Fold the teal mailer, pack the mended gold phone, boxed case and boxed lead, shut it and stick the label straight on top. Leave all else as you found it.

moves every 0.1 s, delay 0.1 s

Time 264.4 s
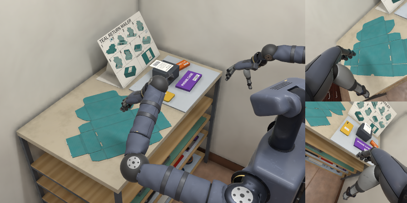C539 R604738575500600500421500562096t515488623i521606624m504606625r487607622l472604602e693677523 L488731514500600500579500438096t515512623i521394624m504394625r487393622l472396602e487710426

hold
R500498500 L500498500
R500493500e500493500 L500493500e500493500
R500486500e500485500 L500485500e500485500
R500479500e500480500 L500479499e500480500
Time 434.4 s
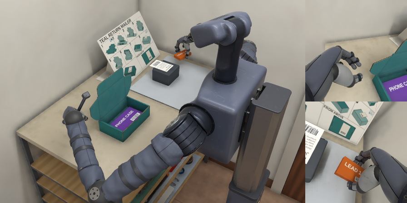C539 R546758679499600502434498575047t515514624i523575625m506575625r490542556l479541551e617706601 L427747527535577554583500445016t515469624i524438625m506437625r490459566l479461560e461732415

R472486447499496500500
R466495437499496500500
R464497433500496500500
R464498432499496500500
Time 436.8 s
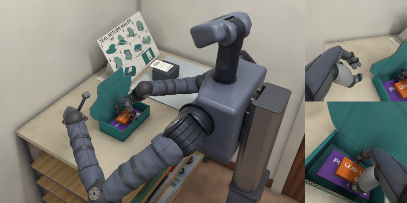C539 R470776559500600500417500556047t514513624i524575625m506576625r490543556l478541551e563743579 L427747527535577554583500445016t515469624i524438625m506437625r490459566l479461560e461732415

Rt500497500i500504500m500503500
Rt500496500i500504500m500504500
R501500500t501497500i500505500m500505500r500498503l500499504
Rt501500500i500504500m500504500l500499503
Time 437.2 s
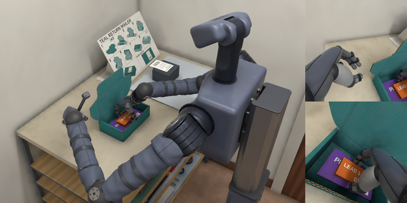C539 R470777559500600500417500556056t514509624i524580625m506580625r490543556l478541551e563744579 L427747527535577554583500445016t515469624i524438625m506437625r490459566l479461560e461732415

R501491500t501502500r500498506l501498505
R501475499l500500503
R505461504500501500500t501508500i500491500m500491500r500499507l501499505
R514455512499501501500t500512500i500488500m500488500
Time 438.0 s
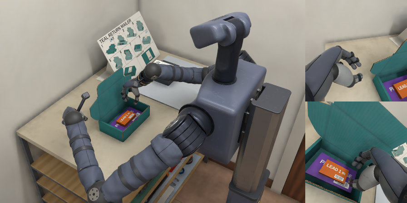C539 R479756569494599491418500557031t515523625i524569625m506568626r490540566l479539559e572737589 L427747526536576554583500445016t515469624i524438625m506437625r490459566l479461560e461732415

R533490556481500513500t500504500i500496500m500496500 L501500501
R527489554481500513500t500504500 L501500502
R510490551483500513500t500503499i500497499m500497499 L502500504
R487492547485500511500t500502500i500499500m500499500 L503500506500501500500
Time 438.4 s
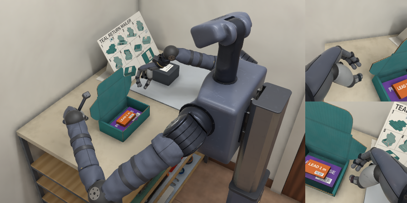C539 R492750595475589462417500556015t515531625i524561625m506561626r490540566l479539559e603728595 L427747527535577554583500444016t515469624i524438625m506437625r490459566l479461560e461732416

R472495536487500509500t500501500 L505501510
R467496520490500507500m500501500 L507501513
R472498501494501504500 L510500516
R479499485 L513499519
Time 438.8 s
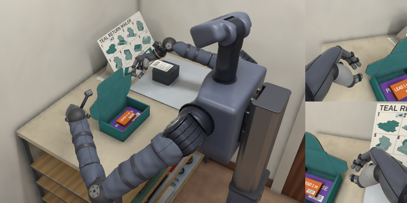C539 R482748607465578448417500556012t515533625i524560626m506560625r490540566l479539559e594730595 L429748531536577553583500444016t515469624i524438625m506437625r490459566l479461560e461733419

R486500480t500506500i500494500m500495500 L513499518t500496500i500505500m500505500
R491499484m500495500 L510499514
R495500490t500506500i500494500m500495500 L505500508t500496500i500505500m500505500
Rt500505500i500494500m500495500 Lt500496500i500505500m500506500
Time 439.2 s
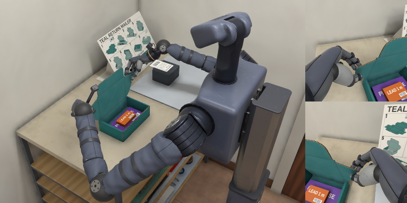C539 R475747600463576447418500557003t515538625i524555626m506556625r490540566l479539559e588732594 L435747539536577553583500444009t515466624i524442625m506441626r490459566l479461560e461735426

Rt500505500m500495500 Li500505500m500505500
Rt500504499i499497499m500499500 Lt500496500i499505500m500506500
Rt501510496i498496497m500498498r500500498l500500499 Lt500496501i499504500
Rt502515494i498494497m500496497r500500497l500500497 Lt500499500i499502499m500501499
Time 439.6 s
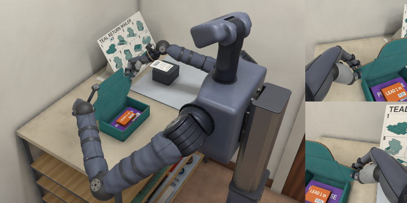C539 R475747600463576447418500557000t515538626i524553626m506554626r490540566l479539559e588732594 L435747539536577553583500444001t515463624i524446626m506446626r490459566l479461560e461735426

Rt502517493i498493496m499494496r500500497l501500497 Lt501493497i499503498m500503497r500500499l500500499
R502500499500503500500t502515495r500500497 L502501500499497499500t502488495i499505497m499506496r500500497l500500497
R507501494500517499500i498492497r500500497l501501498 L508501497499484499500t502486494i498507497m499507496l501500497
R512501488500530499500m500494497r500500497l501501498 L514501495500471500500m499507497r500500497
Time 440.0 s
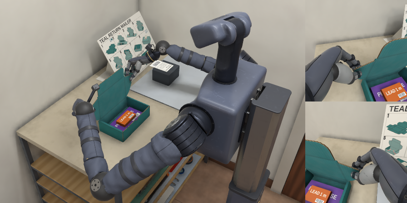C539 R475747599463576447419500558000t515541624i524553626m506554625r490540563l479539556e589733594 L435747539535577554584500445000t515461624i524447625m506447625r490459565l479461558e461735426

R514501483501533501500 L519501494501467501500t501488496r500500497l501499498
R512501481501531502500r500501497l500500498 L521501497502468502500l500500498
R508502479501528503500 L522501501502471502500t503488496m500509496r500500497l500500498
R504503475501526504500t504512495m499490496r500501497l500500498 L525502505503473502500i500504499l500500498
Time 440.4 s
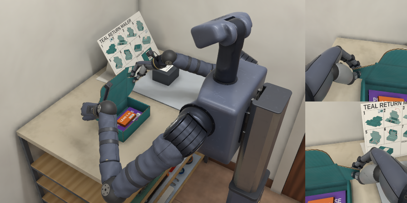C539 R480748594441576473457498590000t513542624i524553626m506557625r490541559l479540553e595743584 L441748537504576565600502492000t513460623i523449625m506446626r490460561l479460555e473748432

R502503472501524504500 L526503507504475502500i499506498r500499497l500499498e528518533
R499504472501522504500 L525504509504478503500
R496505476501516505500m500496498r499501499l500501499 L520504512503485503500i498509497m499505498r500499498l500499498
R494506479502510506500 L517505512504491504500
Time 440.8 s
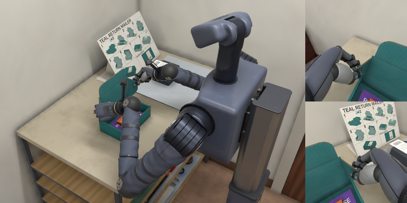C539 R482748586431572498491494599000t517540624i524556627m506551624r490541557l479540552e588754570 L449748539477572566596505527000t517462624i524445626m507449625r490459558l479460553e484754444

R497509481504505508500t499515495m500499500r500501499 L517509508506494507500t498487495m499503498r500499498
R502514482507503511500 L518514503508497511500
R508519483510500515500t495514495r500501499l500501499 L519519499511500515500t495487495r499499499l500499499e513509476
R510523484512498518500e544504479 L519524496512502518500e511508469
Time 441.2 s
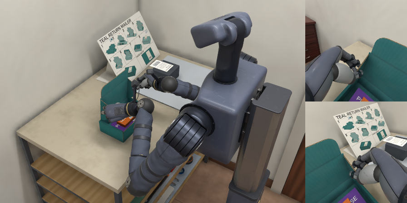C539 R483750581421560512503485599001t520540625i524560627m506552625r490542556l478541551e596759560 L455750539461560569591515539001t520462624i524442627m506450624r490458556l478459551e491758441

R510526487513497518500e541501479 L516526494512503518500t493487495m500502499e510506469
R509527490513497518500e533500479 L513528494512503517500e508504474
R508528493512497517500t494513495i497485495e523500482 L510528495511503517500
R507526494510497515500e514500489 L507526496509503516500
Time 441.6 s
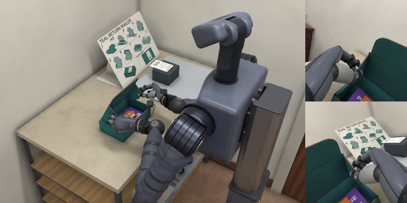C539 R488757578409536520509469595000t518541625i525559627m506552625r490543556l478542550e608759553 L460757536448536577585530543001t519462624i524442627m506449624r490458556l478458551e494760432

R503517494506497508500e506499495 L504517499505503509500
hold
L501504503499502500500t494487495m500501500r500499500
hold
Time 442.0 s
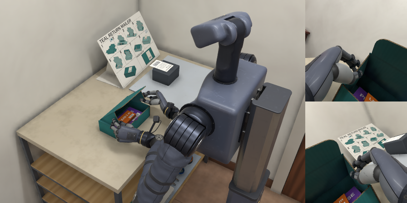C539 R490762577405520522513462591001t517540625i524559627m506552625r490543556l478542550e612759550 L461762534445520581581538545001t517462624i524443627m506449624r490458556l478458551e495760428

Rt494513495m500499499
Rt496509497i499489497
Rt499503499i500497499
Rt500499500i500501500m500501500
R497503498t500498500i499502500m500503501
R497503499500499499500t500497500i499502500m500504501
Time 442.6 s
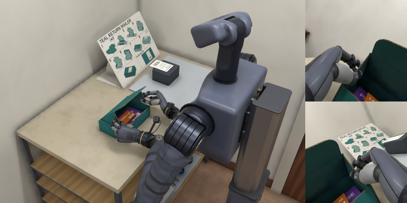C539 R491763576405521521512462592003t517539625i525561628m506553625r490543556l478542550e612759550 L461763534445520581581538545001t517462624i524443627m506449625r490457556l478458551e495760428

Rt500496499i499503499m500505500r500500501
Rt499488500i499509498m500512500r500499502l500499501
Rt498481500i499513497m500519500r500498506l501498505 Lt493487495m500500501
Rt498480500i499520496m500520500r500499504l501497505
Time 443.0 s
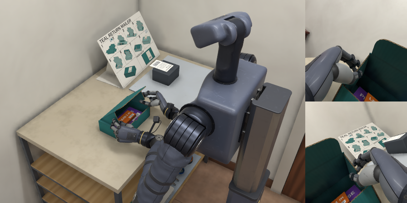C539 R490763576405521521511462592015t517534624i523567627m506560625r490542556l478542551e612759550 L461763534445520581581538545001t517462624i524443627m506449625r490457556l478458551e495760428

Ri500511499r500499507l501499506
Ri501504501
Ri501498502r500499504l500500503
Rr500500502l500500502
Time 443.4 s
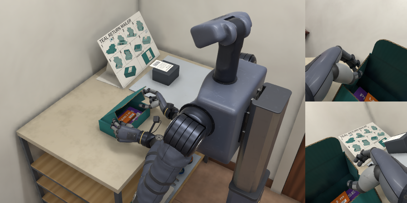C539 R490763576405521521511462592052t515514624i523582625m506580625r490540565l479539558e612759550 L461763534445520581581538545001t517462624i524443627m506449626r490457556l478458551e495760429

hold
hold
hold
R503500500
R513500497
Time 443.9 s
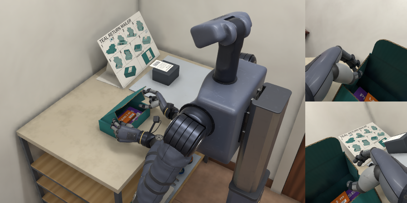C539 R490763576405522521511462592052t515513624i524581626m506580625r490540566l479539559e612759550 L461763534445520581581538545001t517462624i524443627m506449626r490457556l478458551e495760429

R522499495499500498500
R522495499498498492500
R517491505496496485500e522485517
R510488510493495478500e513482531
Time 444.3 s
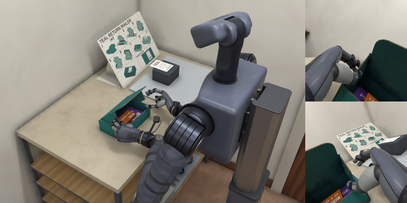C539 R499762575407533517504464593052t515513624i524581626m506580625r490540566l479539559e622754553 L461763534445520581581538545001t517463624i524443627m506449626r490457556l478458551e495760429

R505486512492494475500e502480543
R502485513492493473500e492477551
R502485514492492471500e483474554 L500503501
R501484514492491470500e475471553
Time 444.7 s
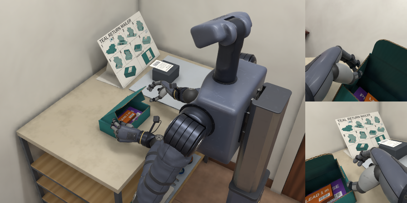C539 R501756580426568503483477596052t515514624i524581626m506580625r490540566l479539559e619744574 L461763534445520581581538545001t517463624i524444627m506449626r490457556l478458551e495760429

R495476511493486471500e468468553 Lt493487495m499505496
R488466509496479473500e461466549
R481456504499473478500
R474450497500469483500 Li498511496m500502499
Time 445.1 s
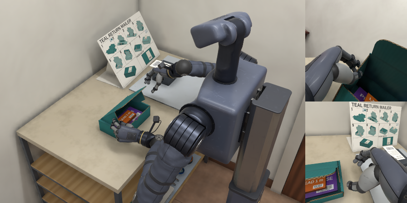C539 R499746584456589486456492590052t515514624i524581626m506580625r490540566l479539559e607734590 L461762534445520581581538545001t517463625i524444627m506451624r490457556l478458551e495760429

R466458484501472488500
R461471472503477491500
R457485462504483494500
R457495458504487496500
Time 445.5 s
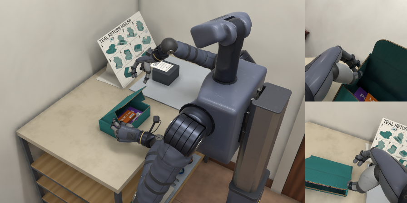C539 R483730572481596477424500565052t515514624i524581626m506580625r490540566l479539559e575726597 L461762534445520581581538545001t517463625i525444627m506451624r490457556l478458551e495760429

R464508461503492498500
R473518469501496499500
R486516482500498500500 Lt493485494m500501500
R495507494
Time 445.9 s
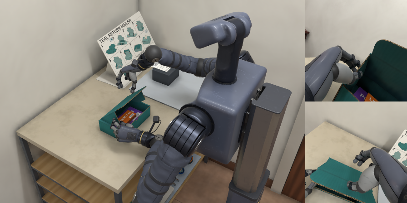C539 R472735559486597479418501558052t515514624i524581626m506580625r490540566l479539559e560729591 L461763534446520581581538545001t517463625i525444626m506451624r490457556l478458551e495760429

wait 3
Lm501500500
hold
R500501502
hold
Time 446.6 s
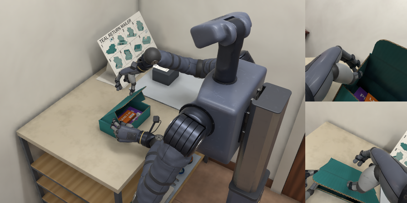C539 R472736559485597479418500558052t515514624i524581626m506580625r490540566l479539559e560729591 L461763534445520581581538545001t517463625i525444626m507450624r490457556l478458551e495760429

hold
hold
R507509496500499500500t500497500i500502499m501503500
R513518493 Lm499500500
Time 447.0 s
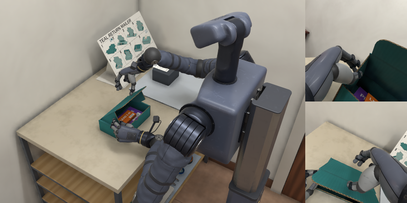C539 R473737558485597478418500557053t515513624i524581626m506580625r490540566l479539559e562730591 L461763534446520581581538545001t517463625i525444626m507450624r490457556l478458551e495760429

R514521492500499500500i500502500
R511522493t499499500i500499500m500499500e515507499 Lt494485494m499504497
R507525495
R504527497502500501500t499503500i500496500m500496500
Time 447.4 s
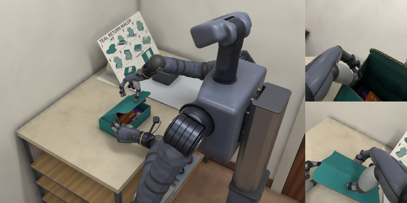C539 R477745556485596478418500557054t516513624i524582625m507581625r490540566l479539559e568733590 L461764534446521581581538544001t514466625i524447626m506453622r490457556l478458551e495760429

R503524498507500509500t499504500i500499500m500499500 Li498507497m500501500
R502518498513500518500t500508500i500497500m500497500r500500498l500500498
R502513499515500522500t500512499i499494500m500495499r500500497l501500497
R501509500514500521500t500509499i500496500m500496499r500500497
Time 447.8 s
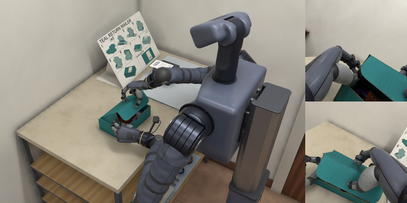C539 R477752556469595490419480555047t516517624i524579625m507579625r490540565l478539558e575737589 L461764534446521581581538544001t514466625i524447625m506453623r490457556l478458551e495760429

R499506500509500512500t499504500i500499500m500499500r500500497l501501498
R498502500502500502500t499501500l500500498
R497498502492500489500t499498500m500502500r500500499l500500499
R498493502485501479500t499495500i500502500m500503500r500500502l500500502e470484511
